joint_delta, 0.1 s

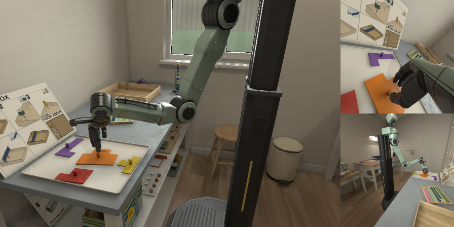R joints -46 17 92 -40 -107 80, 523 271 65, 1 -1 -100, 67 -74 1, 28, tips 20 33 149, 31 80 150, 9 80 150, -13 48 80. Torso joints 681. Base. Camera -6 951 551, 26 -89 -38, -96 -29 2

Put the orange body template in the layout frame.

R495505483505504519500t499499500r500500500 B500500500
